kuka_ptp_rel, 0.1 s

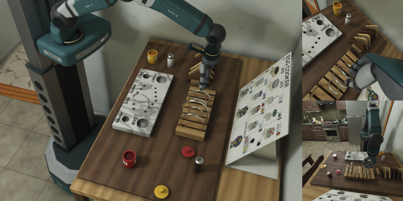R joints -16 52 63 65 -92, 658 137 141, 18 -57 -80, -25 76 -60, 18, tips 15 30 124, 21 63 125, 4 63 125. Torso joints 715. Base. Camera 1046 -739 1066, -40 55 -73, 81 59 0

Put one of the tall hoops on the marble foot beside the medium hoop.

PTP_REL {A1 0.07, A2 0.10, A3 0.53, A4 -0.89, A5 -0.07}
GRIP(18.0)
